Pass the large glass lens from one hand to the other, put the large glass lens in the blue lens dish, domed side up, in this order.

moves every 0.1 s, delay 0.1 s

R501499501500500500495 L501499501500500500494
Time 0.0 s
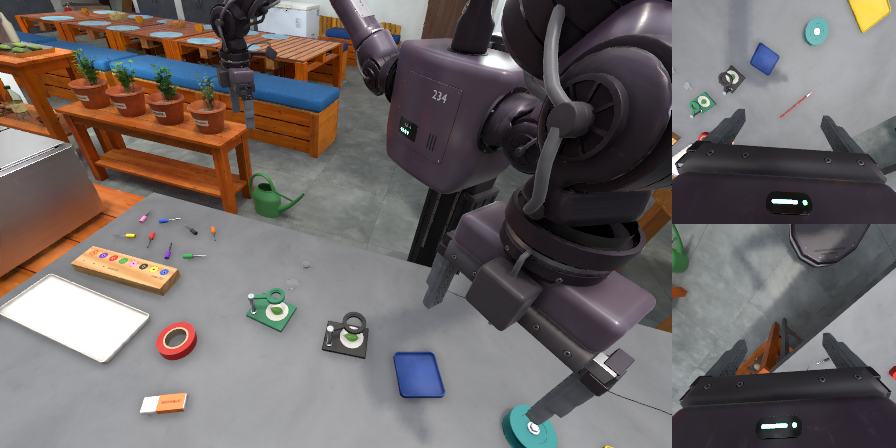C540 R446582451500600500550500413110e496499506 L539567286500600500550500414110e603494328

R501500501499500501500 L501499501500501501500
R501501501497499502489 L500500502500502503489
R501502501493497504500 L498500504500503506500
R501502501489496506495 L497499505500504510494
R501504502487496508500 L496499508501506512500
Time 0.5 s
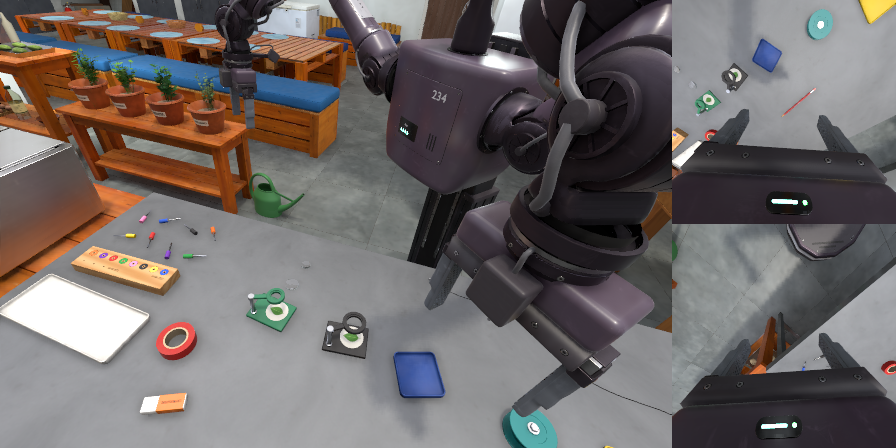C540 R446583451496600493553496415094e498502511 L538567287493600500547503412093e607495327

R501506501486495509494 L494499509501507513495
R501508499486495509500 L491499510501507513500
R502510498486495508495e507551534 L490499510501506513494
R503510496487496508500e508549527 L491500510500506512500
R504509492489496507500e507538517 L493500509500505510500
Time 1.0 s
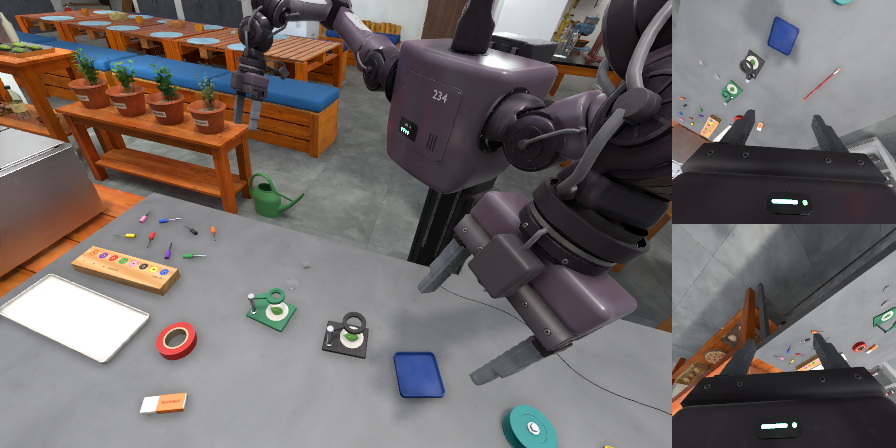C540 R446587450482592465562483423083e502525533 L533567292469595505533515407082e622505322

R505508490491496506494e511519512 L494499507501505509494
R507510488491496506500e518503511 L493499508501505510500
R510512483489495507495e520494507 L492500509501505512495
R512512477490495507500e511498505 L491500511501506513500
R514512473494496505494 L490499511500507513494
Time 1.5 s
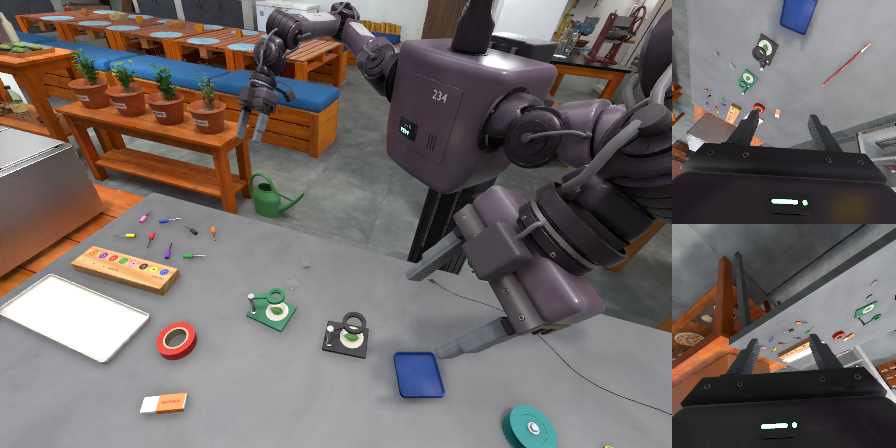C540 R450593442475581446571478433072e511534540 L528567296451587510520522404071e631519318

R514513469498495503500 L490499510500507513500
R515514465501495502500 L490500511501507513500e507538492
R516514462502496502495 L490500511501506512494e509527498
R518513461503496502500e453566463 L490499512501506512500
R519512460503495501495e457556453 L491499512500507513495
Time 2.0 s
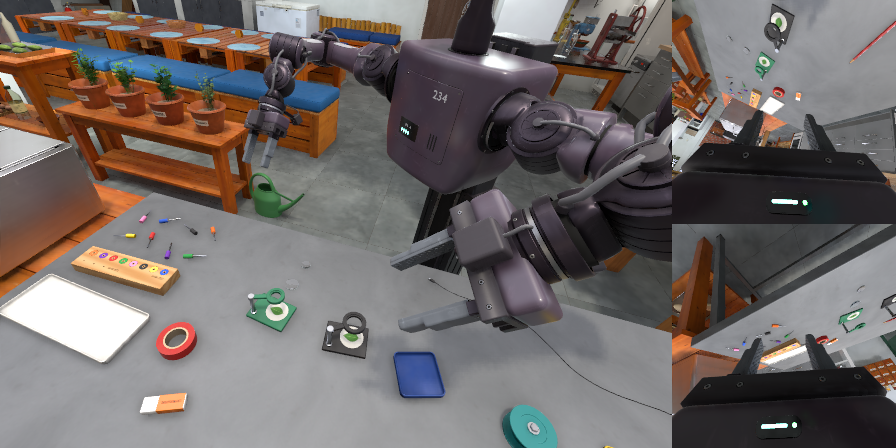C540 R458601422475578443578481440061e496552534 L522567302433572519501526403059e637537314

R520511457503495502500e461541448 L492499511500507513500
R520514456503495502494e466523448 L492500512501506513494
R520513455503495502500e470508450 L491500511502506514500
R520513456503496501500e473498452 L491499511501507514500
R520513457503496501500e477493450 L491499512501507513500
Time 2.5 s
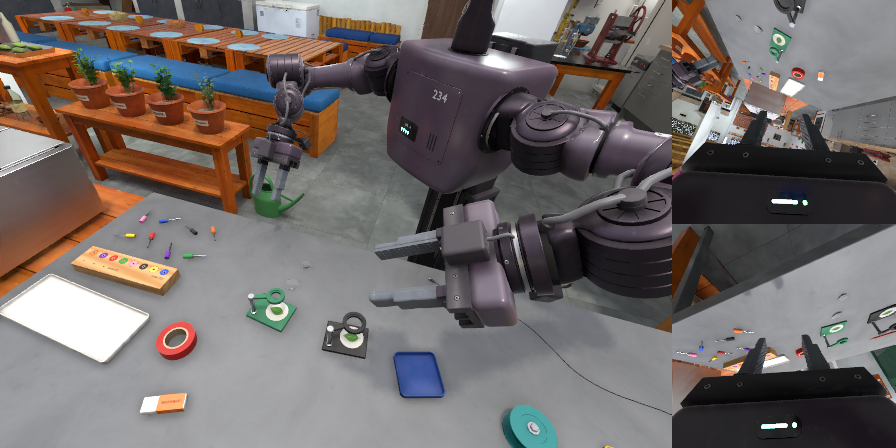C540 R468608397478581446584487447050e476571508 L517567308420553529482525405048e644538319

R519513458503495502500e481489450 L490499512501506513500
R519513458502495502500e486489451 L490498512501506513500
R518513460502495502497e491495453 L490499512500507513497
R517513463503495502500 L490499512500507514500
R515513468503495501500 L490499512501507514500
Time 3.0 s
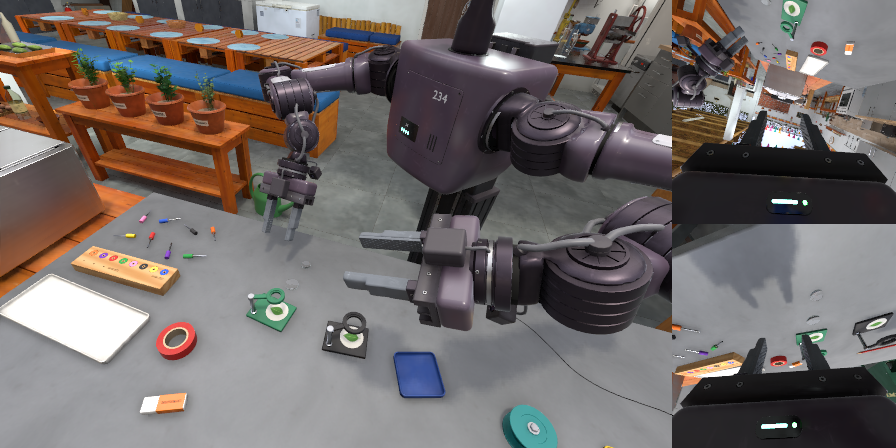C540 R478616373480584449589493454050e466566480 L511567314414532541464520409048e644540319

R513513472502495501500 L490499512501507513500
R511513477502495502500 L490499513501506513500
R510512481503495502500 L490499513501506513500
R508510485502496501500 L491499512501507513500
R505508489502496501500 L491499511500507513500
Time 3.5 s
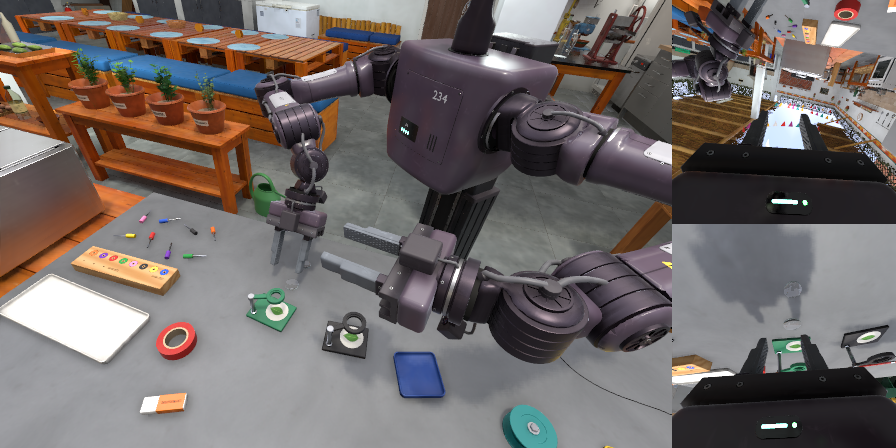C540 R484624358482586452593498463047e467569461 L505567320415509553448510415045e639545314

R504508493 L492499510500506513500
R503506497500499501500 L494500508501506513500
R501504501 L496499507501505511500
R500502502 L497499506500504507500
L498499504500502504500
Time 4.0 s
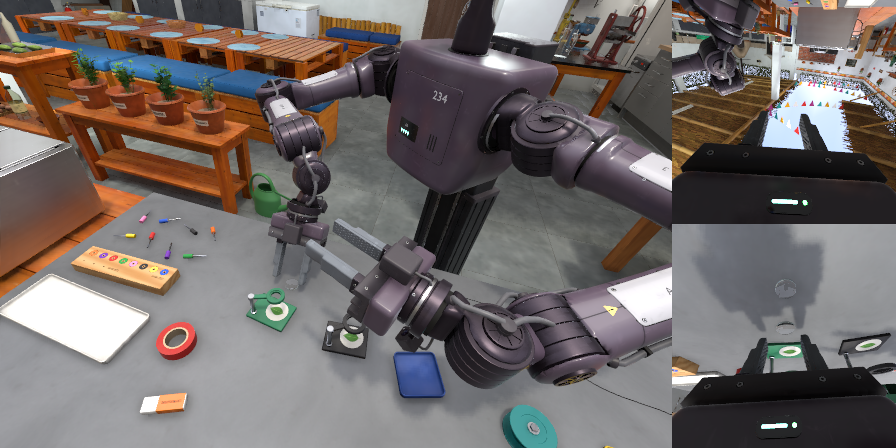C540 R485628355483587453594500466047e468570456 L501567324421490561439499421045e631552309

R501500501
L501499501
hold
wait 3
R500498502 L500498503
hold
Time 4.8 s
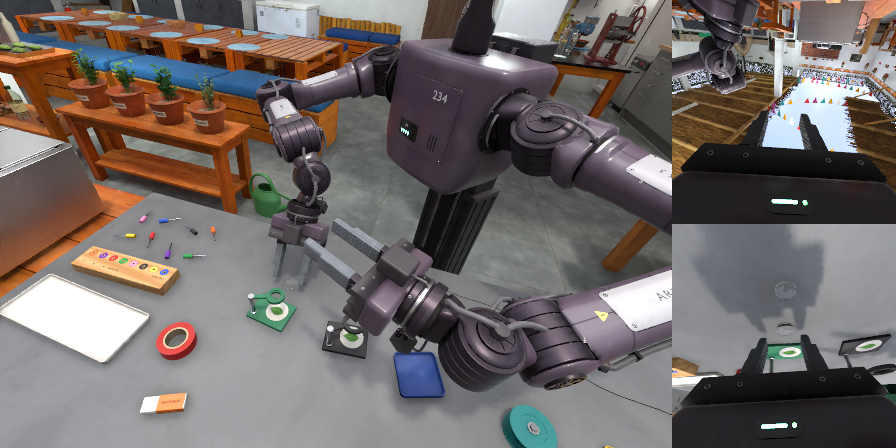C540 R485628355483586453594500466047e468571457 L501567324423488562437497422045e629553308

hold
R501499502
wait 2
R500501501
R501503500500499500500
R501504500
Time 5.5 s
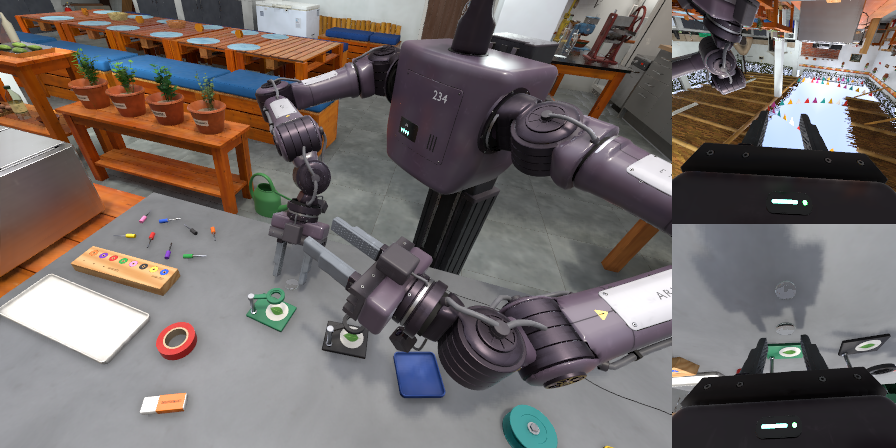C540 R485628356483586453594500466047e468571457 L501566325423488562437497422045e629553308

R501504500
R501504500
R501504501
R501504501
R501504501
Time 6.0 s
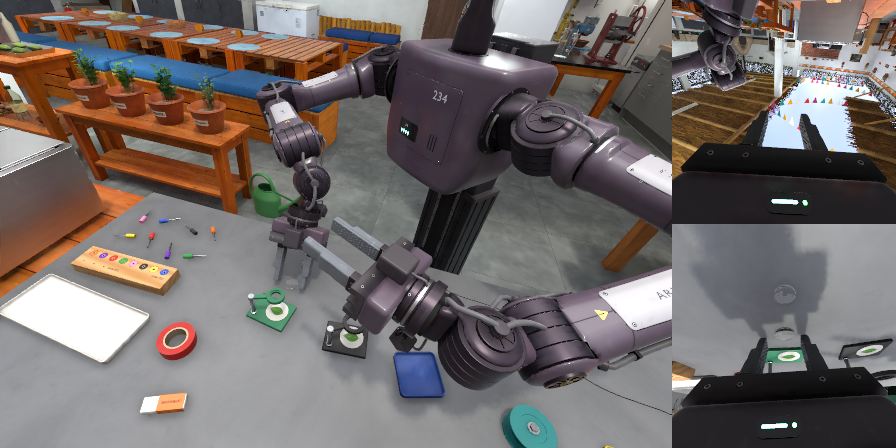C540 R486631355483587453594500466047e469572457 L501566325423488562437497422045e629553308

R501503501
hold
R500501501
R500501501
R500501502
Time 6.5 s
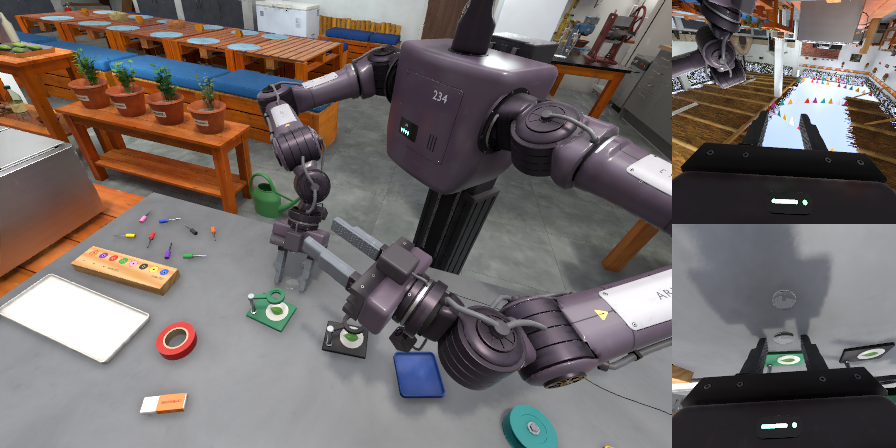C540 R486633355483587453594500466047e469573457 L501566325423488562437497422045e629553308

R501502502
R501503502501500500500
R500499501500500500500
R500499502500500500500
hold
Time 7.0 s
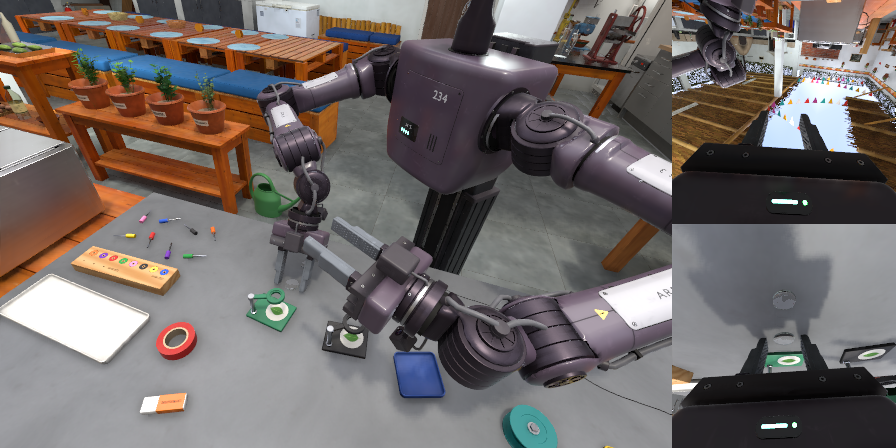C540 R486633355483587453594500466047e469573457 L501566325423488562437497422045e629553308

hold
R501499501
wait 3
R501499501500500500496
hold
R501498501500500500496
hold
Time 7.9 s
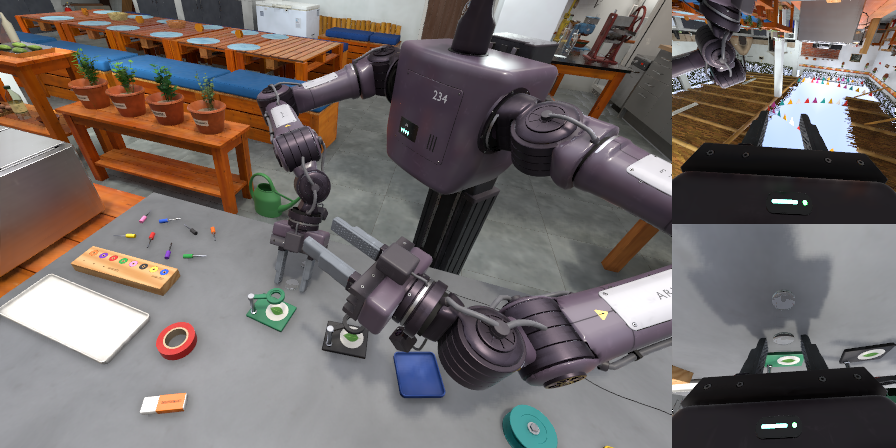C540 R486633355483587453594500466047e469573457 L501566325423488562437497422045e629553308

hold
R501500501500500500496
hold
R500499502500500500496
R500499502
hold
R501499501500500500496
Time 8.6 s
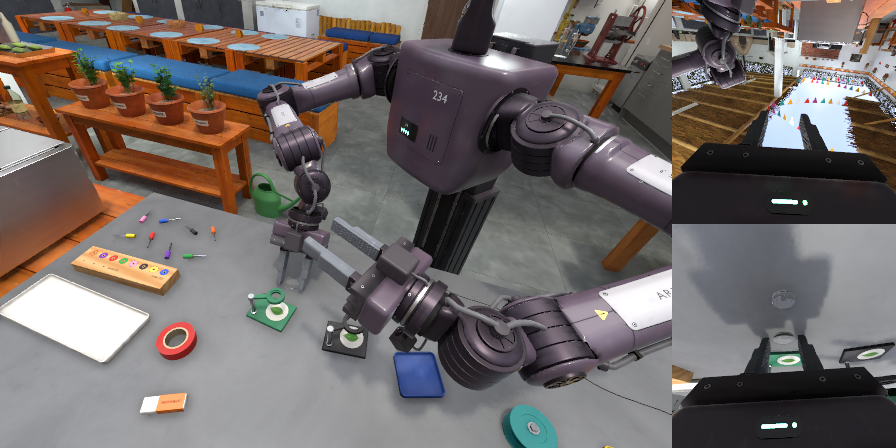C540 R486632355483587453594500466039e469573456 L501566325423488562437497422045e629553308

hold
R500499501500500500496
hold
R501499501500500500496
hold
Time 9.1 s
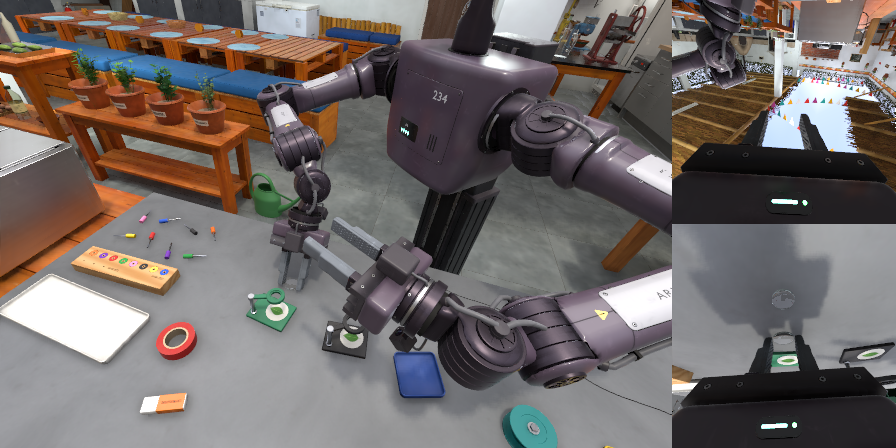C540 R486632355483587453594500466031e469573456 L501566325423488562437497422045e629553308

R500499501500500500496
hold
R500499502499500500496
R501497502499500500505
R501494501
R500488501
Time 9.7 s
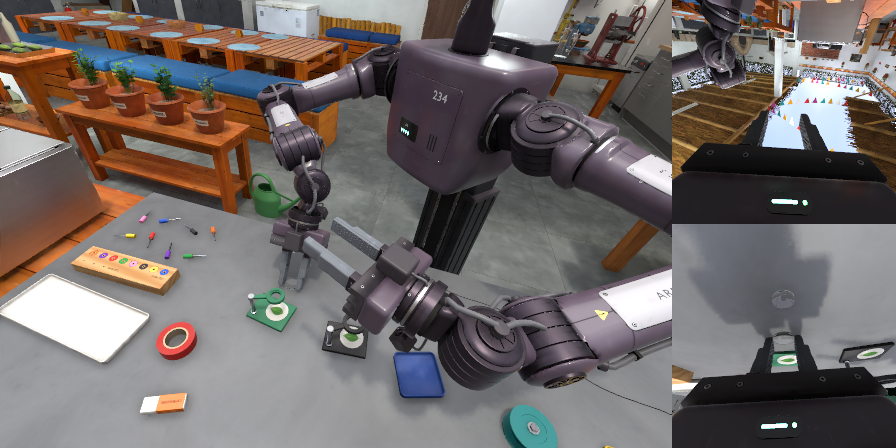C540 R486632355483587453594500466029e469573457 L501566325423488562437497422045e629553308

R500482501499500499500
R500475501497501495500
R500469501495501491500
R499465500493502487500
R498462499492502485500
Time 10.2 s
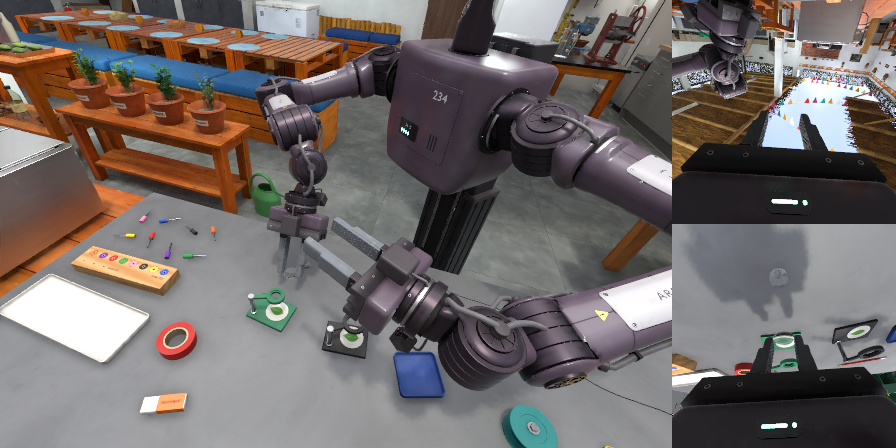C540 R486621355489586449593491466029e468570459 L501566324423488562437497422045e629553308

R497463498491502484500
R497466497491502484500e498500515
R497470497491502484500e499501514
R496472496490503484500
R495476496491503484500
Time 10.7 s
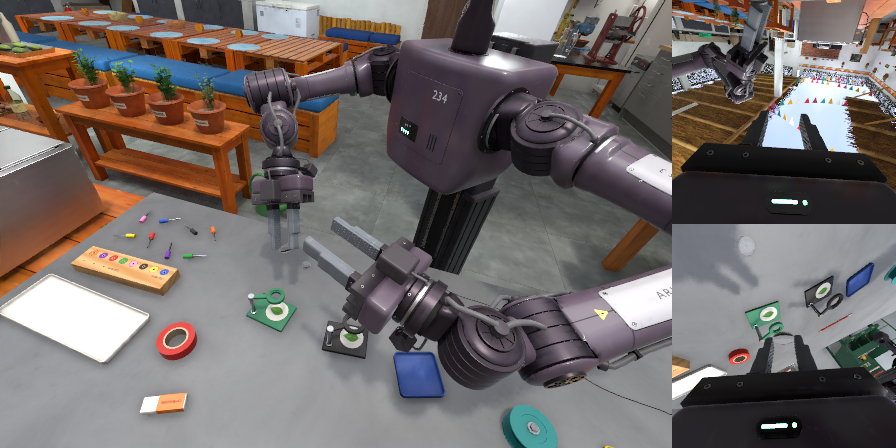C540 R484602353511576436584459466029e466569467 L501566325423488562437497422045e629553308

R495478495491502484500
R495478495490502484500
R495478495490503484500 L501498502
R495478495491503484500 L500497504
R495478495491502484500 L498497505
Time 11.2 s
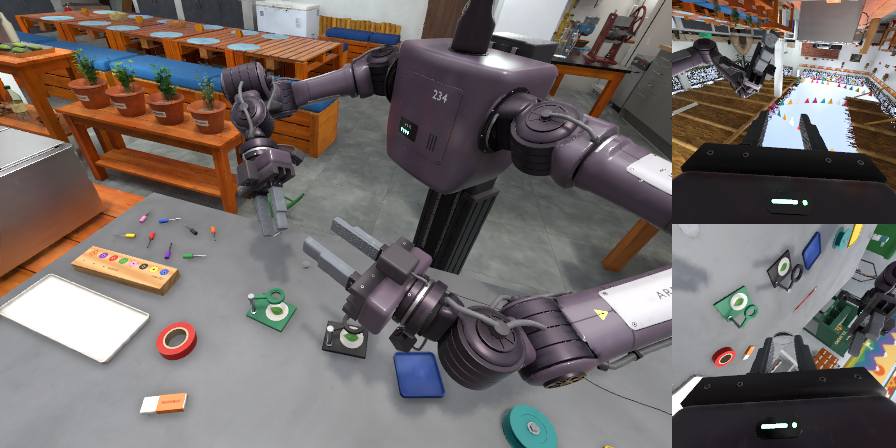C540 R481589349528557423565429472029e468575473 L501566325423488562437497422045e629553308

R495478495491502484500 L495497508
R495478495491503485500 L492497510
R495479496490503485500 L489498513
R496481496490502484500 L486498515
R497483497491502484500 L482499517
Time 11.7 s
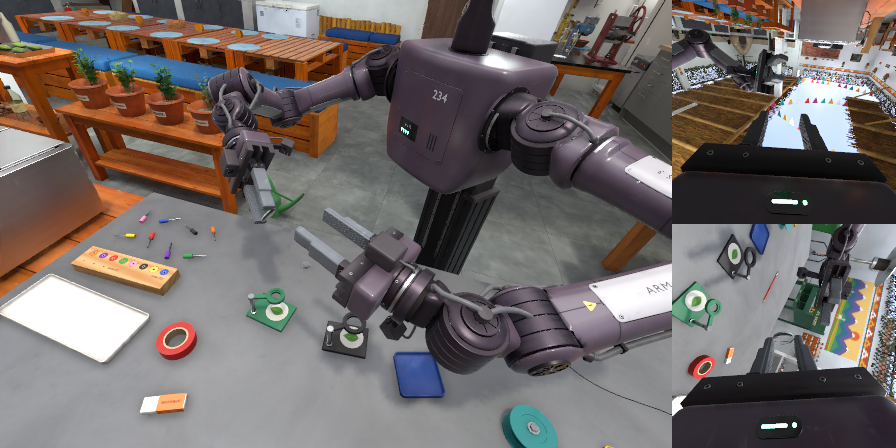C540 R478577346538532413539409484029e471582474 L497565329423488562437497422045e627554307

R497485497491503484500 L480500518
R497488498490503484500 L482501518
R498491499490502484500e512520501 L484501516
R500493500491502485500 L487500513
R500496501492503486500 L490500510
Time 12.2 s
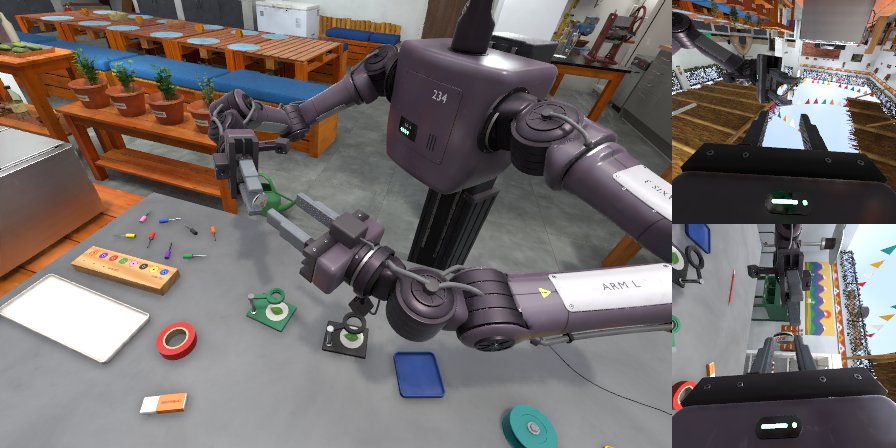C540 R476570344539506408512401498029e476592474 L488566337423488563437497422045e619560305

R500498501493502489500 L494501507
R501499501495501493500 L497500505
hold
L500499502
R500499502500500500500
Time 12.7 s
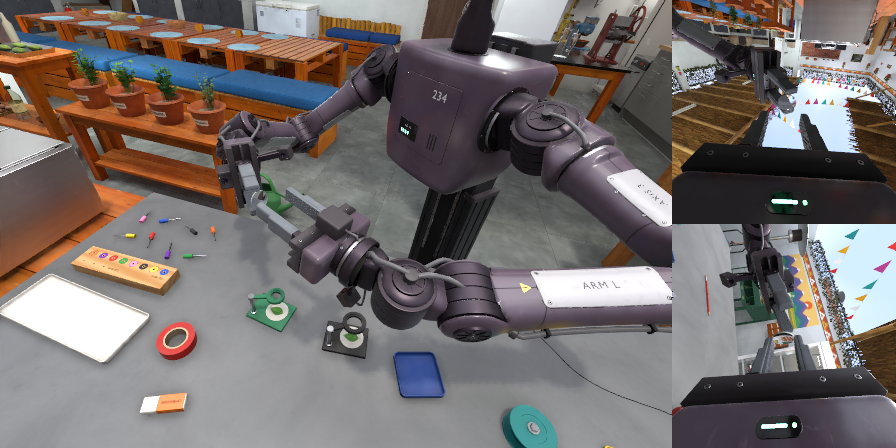C540 R476569343536487407491401510029e482600474 L483566341423488562437497422045e616562304

hold
hold
L499500502
L497500503500500500497
L494500505
L492501507
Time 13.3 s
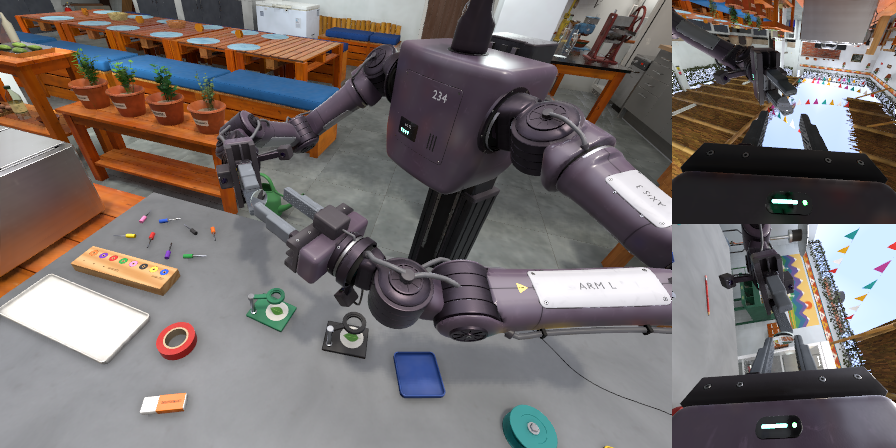C540 R476569343536487407491401510029e482600474 L482566341423488562437497422045e615562304

L490501508
L491501508
L493501506
L496500504
hold
